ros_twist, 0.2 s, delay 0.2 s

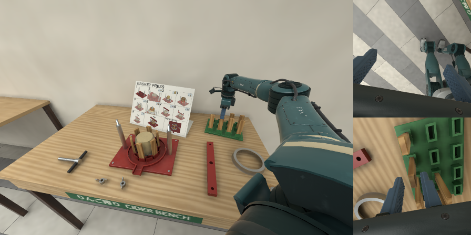R 462 -633 140, 0 0 -100, 57 -82 0, 28. L 363 327 391, -1 -1 -100, -15 -99 1, 110. Base. Head -35 34. Camera 102 -51 549, 68 -48 -56, -58 -82 0

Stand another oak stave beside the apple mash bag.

right_twist: {linear: {x: 0.000, y: 0.000, z: 0.000}, angular: {x: 0.00, y: 0.00, z: 0.00}}
right_gripper: {position: 0.028}
left_twist: {linear: {x: 0.000, y: 0.000, z: 0.000}, angular: {x: 0.00, y: 0.00, z: 0.00}}
left_gripper: {position: 0.110}
cmd_vel: {linear: {x: 0.000, y: 0.000}, angular: {z: 0.00}}
head: {pan: 0.00, tilt: 0.00}
